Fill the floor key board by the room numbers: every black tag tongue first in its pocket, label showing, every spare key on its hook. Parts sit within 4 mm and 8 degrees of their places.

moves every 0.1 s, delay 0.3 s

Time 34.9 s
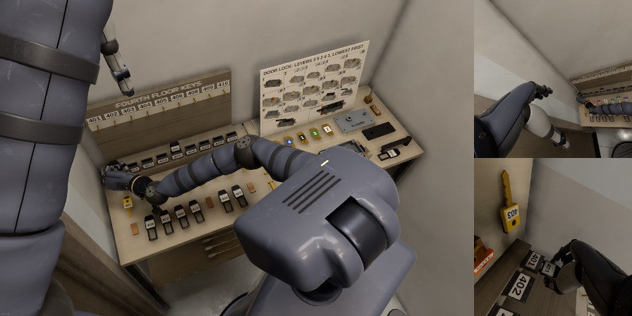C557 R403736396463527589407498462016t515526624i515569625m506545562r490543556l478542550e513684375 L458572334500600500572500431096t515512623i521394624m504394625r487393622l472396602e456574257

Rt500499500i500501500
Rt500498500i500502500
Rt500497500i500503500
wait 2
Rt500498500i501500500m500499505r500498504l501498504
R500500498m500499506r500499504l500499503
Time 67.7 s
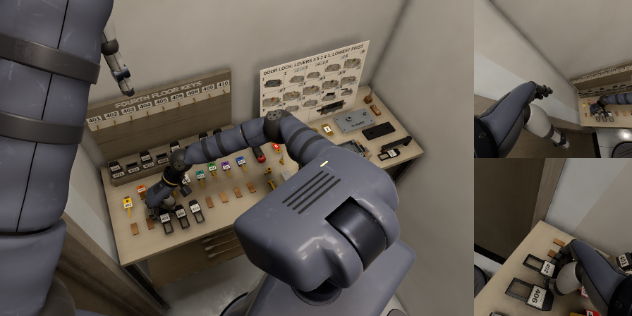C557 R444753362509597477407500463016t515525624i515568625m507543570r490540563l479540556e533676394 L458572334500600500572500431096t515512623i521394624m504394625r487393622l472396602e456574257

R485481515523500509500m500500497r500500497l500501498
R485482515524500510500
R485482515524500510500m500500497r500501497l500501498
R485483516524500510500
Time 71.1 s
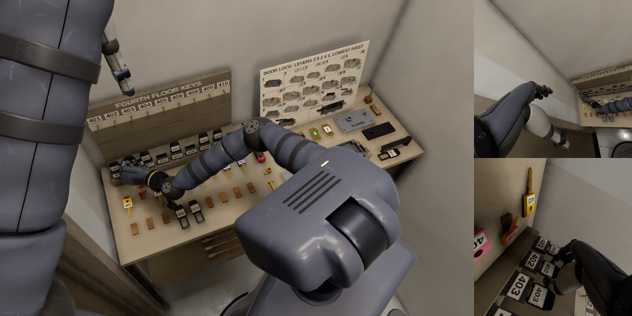C557 R415735400464526590407499463018t515524624i515568626m507545563r490543556l478542551e519677385 L458572334500600500572500431096t515512623i521394624m504394625r487393622l472396602e456574257

hold
Ri500502500m500499504r500499502l500499501
Rt500499500m500498507r500498506l501498505
R503500494m500498507r500498504l500499504
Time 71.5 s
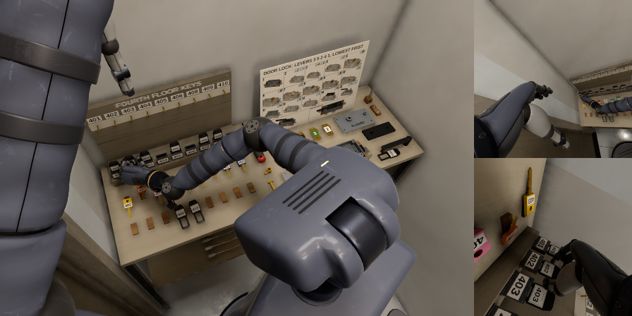C557 R415735400464526590407499463022t515522624i515571626m507545563r490543556l478542551e519677385 L458572334500600500572500431096t515512623i521394624m504394625r487393622l472396602e456574257

R507499484m500500506r500497504l500499503
R512499479495500498500m500501505r500498504l501499504
R516499481487500494500l501499504
R518500485481500491500l501500504e512482516
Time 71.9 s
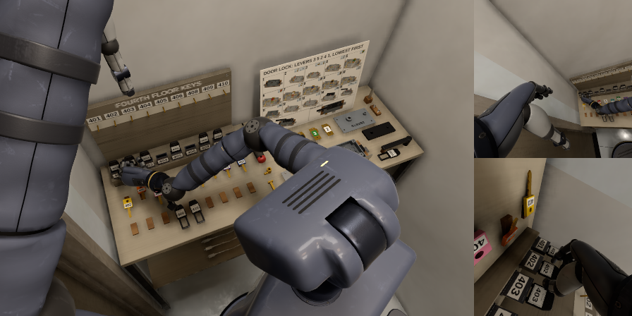C557 R416735397464526590407499463022t515521624i515573625m507543570r490541561l478540555e520677385 L458572334500600500572500431096t515512623i521394624m504394625r487393622l472396602e456574257

R519501488477499490500r500500502l500500502e513478517
R521503489475499489500
R522503488475499489500r500501501
R523505486475499489500r500501501
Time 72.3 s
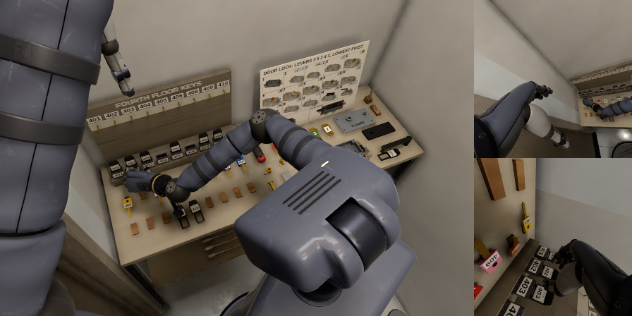C557 R424736390468551580407500463023t515521624i515573626m507544574r490539564l479539559e525671391 L458572334500600500572500431096t515512623i521394624m504394625r487393622l472396602e456574257

R524506486475499488500
R525507486476499488500
R525507485476499489500e508475508
R524508486476499489500
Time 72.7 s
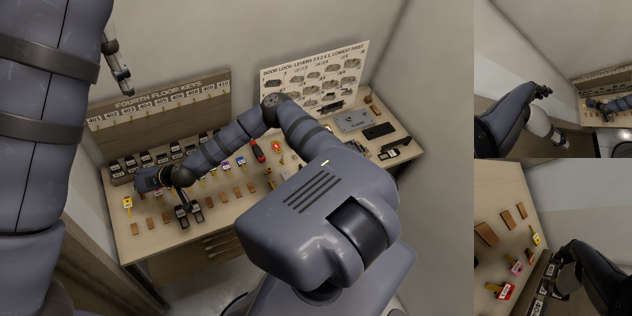C557 R434739383477581555408501461023t515521624i515573626m507544574r490540566l479539560e532663397 L458572334500600500572500431096t515512623i521394624m504394625r487393622l472396602e455574257

R522507488478499490500
R520506490481500491500e496478500
R517506491483500491500e499487500
R515506492484500492500e507505503
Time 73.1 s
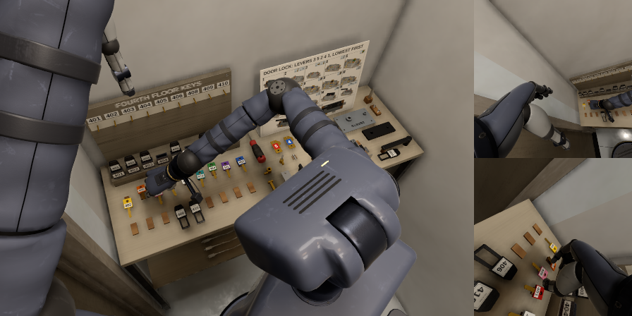C557 R445743376490597524409501459023t515521624i515573626m507544574r490540566l479539560e534653400 L458572334500600500572500431096t515512623i521394624m504394625r487393622l472396602e456574257

R515506491484500493500e517522506
R518508490483499492500
R519507490481499492500
R516506491484499493500
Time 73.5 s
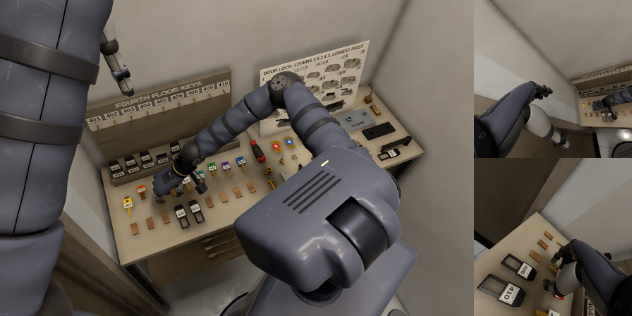C557 R452746371501600500409501459023t515521624i515573626m507544574r490540566l479539560e537654401 L457572334500600500572500431096t515512623i521394624m504394625r487393622l472396602e456574257

R511504493490499496500
R505502496495500498500
hold
hold
